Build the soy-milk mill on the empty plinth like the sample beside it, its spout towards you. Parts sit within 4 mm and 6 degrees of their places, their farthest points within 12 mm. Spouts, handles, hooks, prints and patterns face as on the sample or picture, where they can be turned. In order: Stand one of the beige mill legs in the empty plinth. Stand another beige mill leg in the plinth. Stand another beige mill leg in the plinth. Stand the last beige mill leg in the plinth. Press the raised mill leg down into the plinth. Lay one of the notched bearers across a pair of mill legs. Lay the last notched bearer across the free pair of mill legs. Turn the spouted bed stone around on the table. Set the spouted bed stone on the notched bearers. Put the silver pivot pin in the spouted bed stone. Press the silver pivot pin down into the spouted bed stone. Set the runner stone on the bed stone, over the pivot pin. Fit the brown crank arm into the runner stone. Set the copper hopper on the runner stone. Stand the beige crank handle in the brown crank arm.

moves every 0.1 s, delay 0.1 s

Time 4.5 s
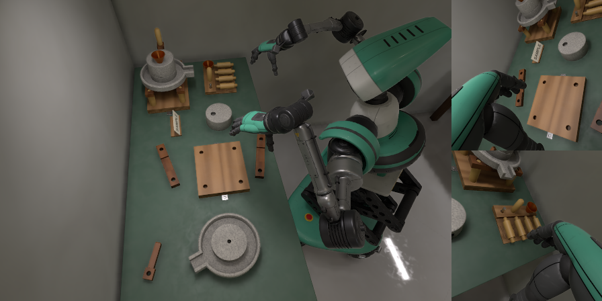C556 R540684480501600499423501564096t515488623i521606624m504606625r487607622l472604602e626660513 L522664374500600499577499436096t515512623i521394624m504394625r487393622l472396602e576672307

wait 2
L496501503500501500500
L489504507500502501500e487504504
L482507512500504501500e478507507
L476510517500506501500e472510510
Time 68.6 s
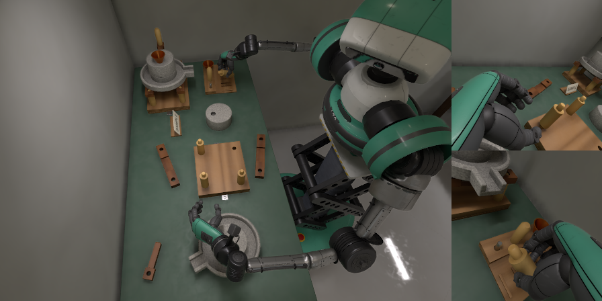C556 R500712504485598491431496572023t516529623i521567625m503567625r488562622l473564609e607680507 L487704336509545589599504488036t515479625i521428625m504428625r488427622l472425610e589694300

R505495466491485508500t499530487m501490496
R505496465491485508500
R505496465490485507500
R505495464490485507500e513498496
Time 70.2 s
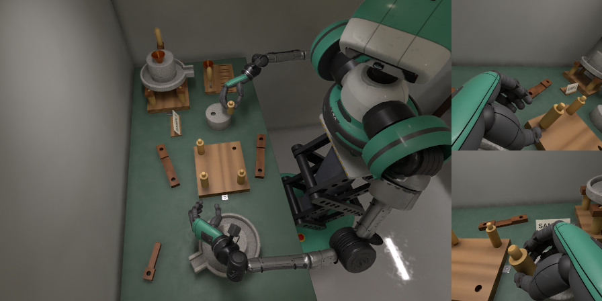C556 R507707446494568427400492501023t515529623i522566625m504567625r488562622l473564609e615682504 L487705336509545589599504488036t515479625i521428625m504428625r488427622l472425610e589694300

R502501471490487500500
R502502471490488499500
R502503472491488498500
R502505472491488498500
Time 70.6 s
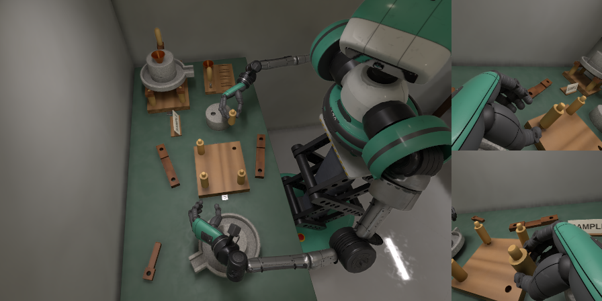C556 R508707433508556418402491484023t515529623i522566625m504567625r488562622l473564609e608686503 L487705336509545589599504488036t515479625i521428625m504428625r488427622l472425610e589694300

R502506473491489498500
R502508474492490498500
R501512476493490498500t499531487i499483495r501494497
R501516478493491498500
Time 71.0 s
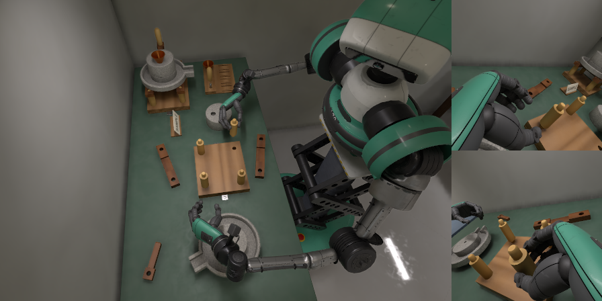C556 R509709422523545414405491469023t515529623i522566625m504567625r488562622l473564609e600692498 L487705336509545589599504488036t515479625i521428625m504428625r488427622l472425610e589694300

R501517484495493498500
R501515491
R500509497499499500500t499530488i499484494
Rt499529489i499484495
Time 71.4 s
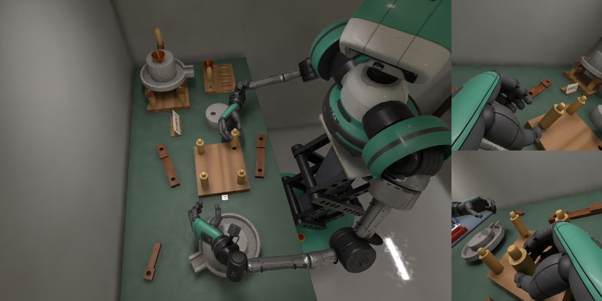C556 R510715415533538414409491461023t515529623i522566625m504567625r488562621l473564609e595697492 L487705336509545589599504488036t515479625i521428625m504428625r488427622l472425610e589694300

hold
hold
R500500500502500499500
R500501500503500499500
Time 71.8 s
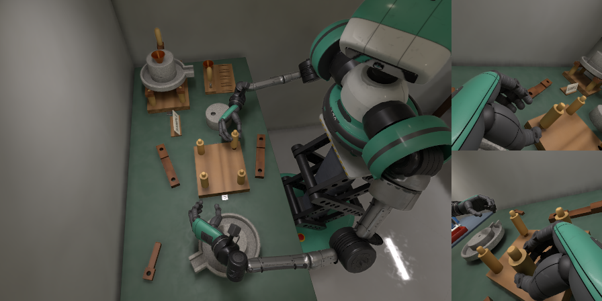C556 R510716414533538413409490461023t514528624i521566625m504566625r488562621l473564609e595698492 L487705336509545589599504488036t515479625i521428625m504428625r488427622l472425610e589694300

R500501500503500499500i499486496m501491497r500495498
R500502500503500499500
R500502500503501499500
R500502500503501499500t500528489
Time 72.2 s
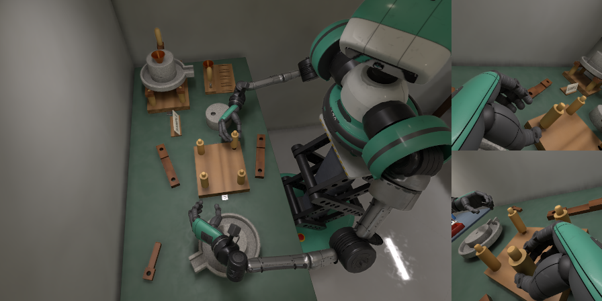C556 R510717415534541415408493460023t514528624i521566625m504567625r487562621l473564609e594696493 L487705336509545589599504488036t515479625i521428625m504428625r488427622l472425610e589694300

R501505500
R500508500t500527490
R500511500i500486495
R500511500t500526490r501496498
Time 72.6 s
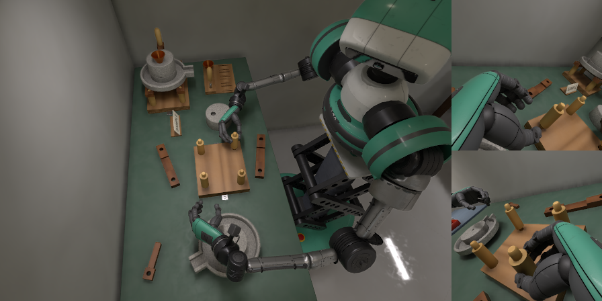C556 R510719415534543416408495461023t514528624i521566625m505567625r487562621l473564609e594696494 L487705336509545589599504488036t515479625i521428625m504428625r488427622l472425610e589694300

R501512501
R501512500t499527490i499486496
R500509500t499529488i499485495r500497499
R500506500t499531488i498484495m500490496
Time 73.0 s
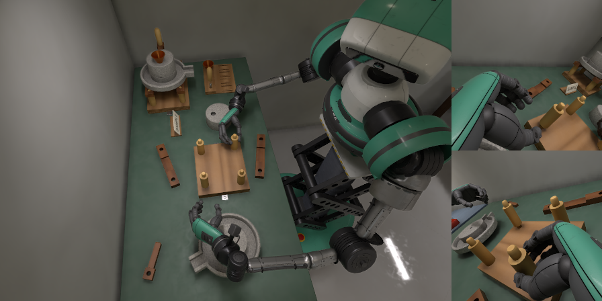C556 R510723415533542416408495461023t516528624i522566625m505567625r488562620l473564609e594697492 L487704336508545589599504488036t515479625i521428625m504428625r488427622l472425610e589694300

Rt499530488
hold
hold
R501506500501499500500
R501508501501499501500
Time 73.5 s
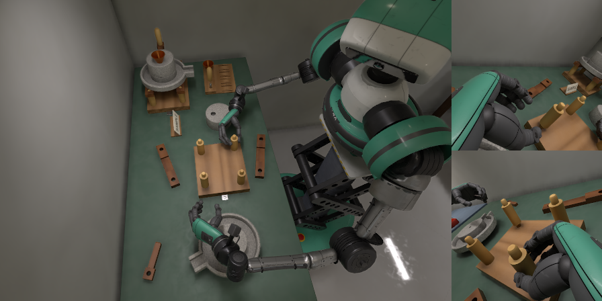C556 R510723415533542416408495461023t516529624i521566625m505567625r488562620l473564609e594698492 L487705336509545589599504488036t515479625i521428625m504428625r488427622l472425610e589694300

hold
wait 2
Rt498523492i500487496m499492497r501498500
Rt499508498i500496499m500497499r500499500
Rt500499500i500501500m500501500r500501500l500501500
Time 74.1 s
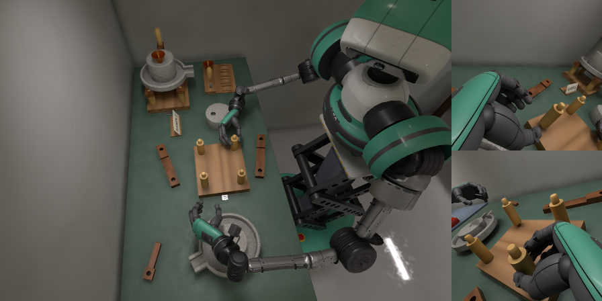C556 R510724415533543416409493460023t517529624i521567625m504567625r488562620l473564609e594698491 L487705336508545589599504488036t515479625i521428625m504428625r488427622l472425610e589694300

R501506500t499499500i499501500m501501500r500502500l500502500
Rt499498500i499501500m500502500r500503500l500503500
Rt499498500i500502500m500502500r500503500l500503500
Rt499494500i500505500m500505500r500506500l500506500
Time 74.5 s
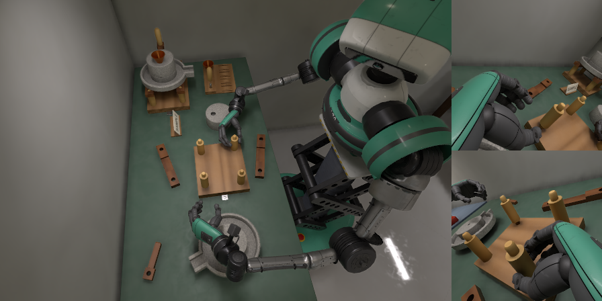C556 R510726415534543416408494460028t517526624i521569625m505569625r488564620l473567609e594698491 L487705336509545589599504488036t515479625i521428625m504428625r488427622l472425610e589694300

Rt499495500m500504500r500507501l500508500
Ri500502500m499501500
Rr500503501
Rt499500500i500499500m499499500r500502501
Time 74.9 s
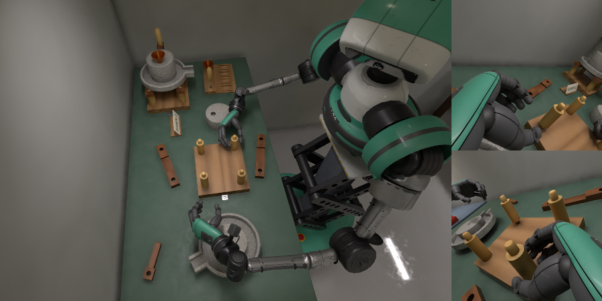C556 R510726415534543416408494460036t516521624i521573625m504572625r488571621l473575609e594698491 L487705336509545589599504488036t515479625i521428625m504428625r488427622l472425610e589694300

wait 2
Lt505498500i500496500m500499501
Lt529484497i502478499m500488503r500495501l500499500
Lt548464485i503454491m500458501r498475501l498492499
Lt547446468i505445481m500438490r497454495l494479495
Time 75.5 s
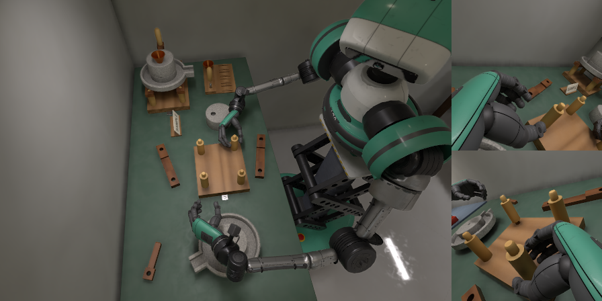C556 R510726415534543416408494460036t515521624i521572625m504572625r488573622l473575609e594698491 L487705336509545589599504488039t533471624i522414625m504421627r488424622l472424610e589694300

Lt520438457i504457478m501442481r496442481l490464485
Lt493449461i502477483m501461477r497455476l491463479
Lt484470478i501490491r498475482l494475482
Lt489489493i501493493m500491491r499491491
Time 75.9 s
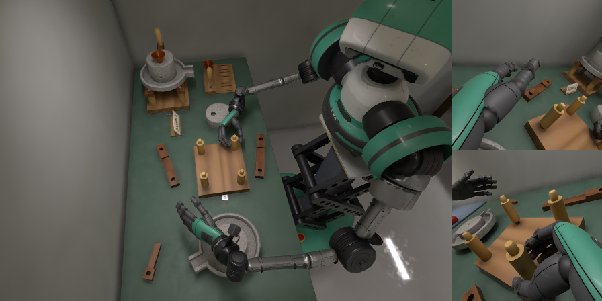C556 R510726415534543416408494460036t515521624i521572625m504572625r488573622l473575609e594698491 L487705336509545589599504488030t564403578i526362603m505353608r483362604l462384593e589694300

Lt495497499m500496496r499496496l499496495
R499497502 L500500502499500500500t497499501
R498492505 L499500504497500501500
R496485511 L498501508494500503500t499500500
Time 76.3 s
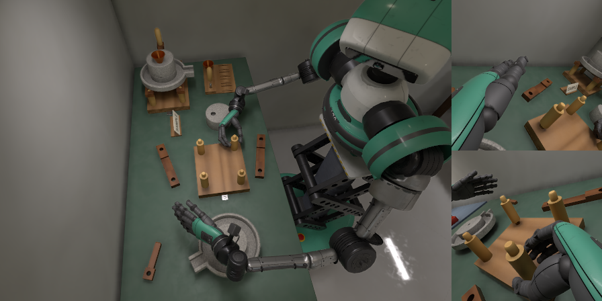C556 R510724416534543416408494460036t515521624i521572625m504572625r488573622l473575609e594697492 L487705336508546588599504488030t556396575i527357597m505347602r482355597l460378585e589694300

R495479517 L497502514490500505500t501500499
R493477524 L496503519487500507500t500500499
R493479531e498487515 L494504521485500508500
R492481537 L494504523484500509500
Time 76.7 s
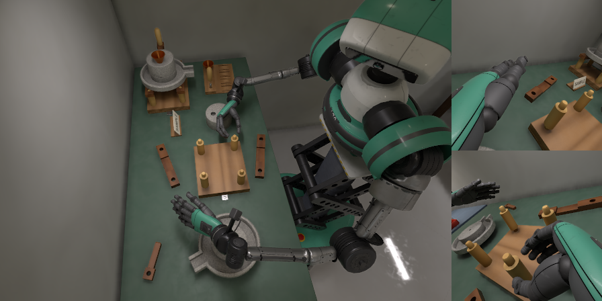C556 R507717423534543416408494460036t515521624i521572625m504572625r488573622l473575609e593695495 L485706342505559581599510487029t555396574i527357597m505347602r482355597l460377585e589695300

R493483542 L494504523484499509500
R493485545 L495505523484499510500
R493486547500500500500 L495505522484500510500
R492486549 L495506522485500510500
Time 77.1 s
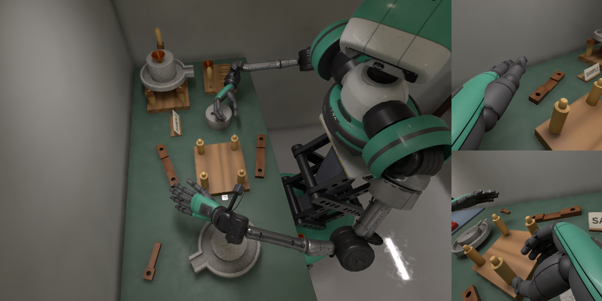C556 R504710443533544416408494461036t515521624i521572625m504572625r488573622l473575609e593689501 L482709352494577563596521483029t555396574i527357597m505347602r482355597l460377585e588695301

R492487551 L494506522485499510500
R492488552 L495506522486499510500
R492490551 L495506522486500510500
R493495547e486488509 L495508521486500511500
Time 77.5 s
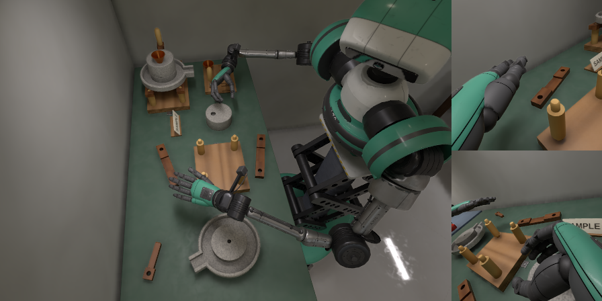C556 R501705462533543416408494461036t515521624i521572625m504572625r488573622l473575609e590686504 L480712359483586549593530479029t555396574i527357597m505347602r482355597l460377585e588696304

R494500543e485489507 L495508521487500511500
R495506533e487493504 L496509521488499511500
R497510520 L496509520488499510500
R499510508 L496512519488499510500
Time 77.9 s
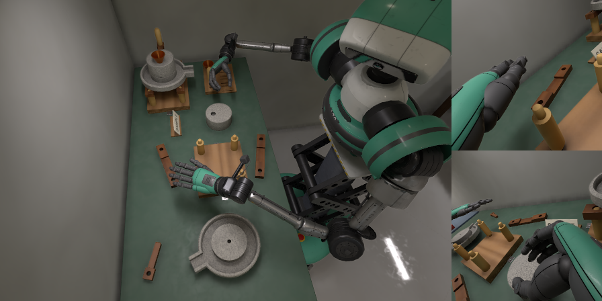C556 R499706478533543416408494461036t515521624i521572625m504572625r488573622l473575609e585682507 L477715367470590532588539473029t555396574i527357597m505347602r482355597l460377585e587699309

R500505502 L495512518489500510500
L497514515491500508500
L498513510494500506500
L499510505497500504500
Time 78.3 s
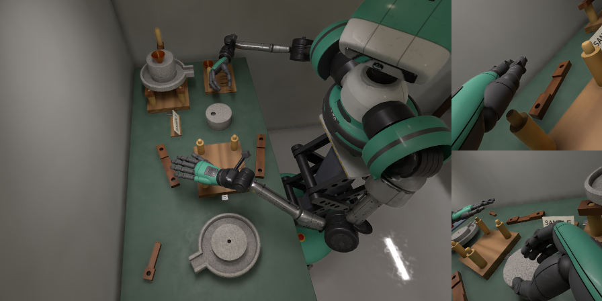C556 R499708479533543416408494460036t515521624i521572625m504572625r488573622l473575609e583682506 L475720373458589520583546467029t555396574i527357597m505347602r482355597l460377585e588702315

hold
hold
hold
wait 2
L501507500499499499500
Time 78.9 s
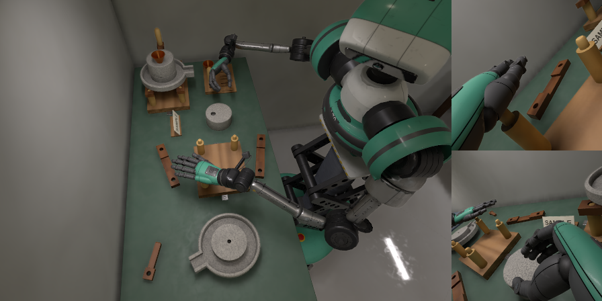C556 R499708479533544416408494460036t515521624i521572625m504572625r488573622l473575609e583682507 L475722374456588518581547467029t555396574i527357597m505347602r482355597l460377585e589703317

L501513500
L501517501
L500517500
L500518500
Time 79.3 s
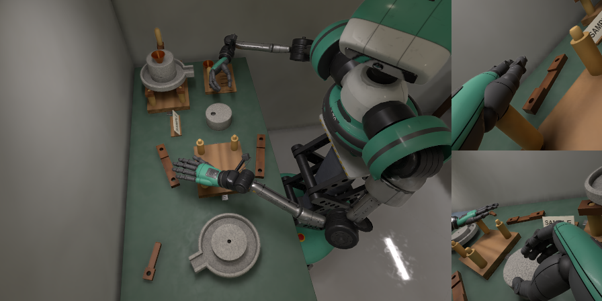C556 R499708479533544416408494460036t515521624i521572625m504572625r488573622l473575609e583682507 L475728374457589517582546467029t555396574i527357597m505347602r482355597l460377585e589704318

L499518499
L499522499
L499524499500499500500
L500525499
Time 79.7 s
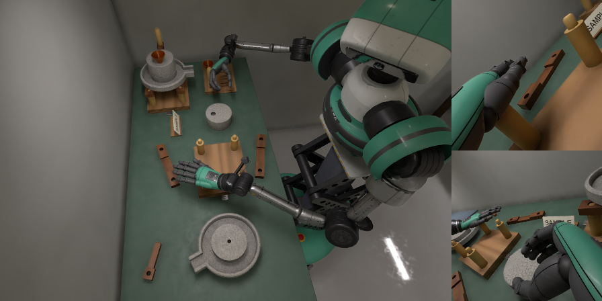C556 R499708479533544416408494460036t515521624i521572625m504572625r488573622l473575609e583682507 L475732374456588517582547467029t555396574i527357597m505347602r482355597l460377585e590704319

L501529498
L501530498
L500527498500500498500
hold
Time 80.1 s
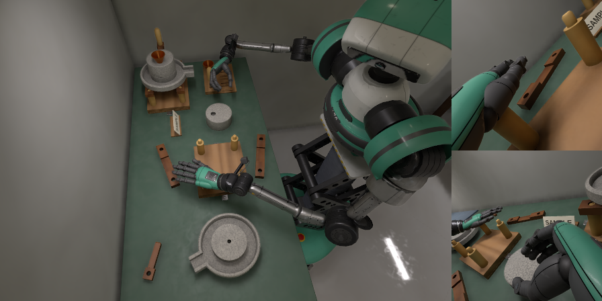C556 R500708479533544416408494460036t515521624i521572625m504572625r488573622l473575609e583682506 L474733375456588516582547467029t555396574i527357597m505347602r482355598l460377585e589704320

hold
L502519498
L502510498
L501494498
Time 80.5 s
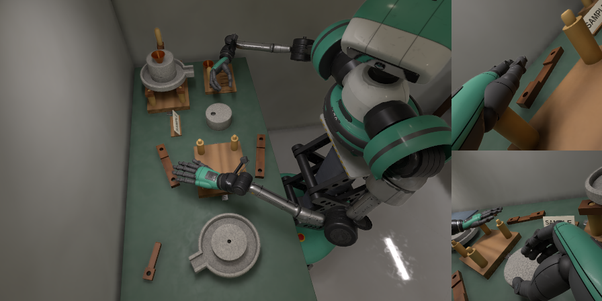C556 R499708479533544416408494460036t515521624i521572625m504572625r488573622l473575609e583682506 L475733374458589515583545466029t555396574i527357597m505347602r482355598l460377585e589704320

L501476499
L500459500
L501454500
L501464500
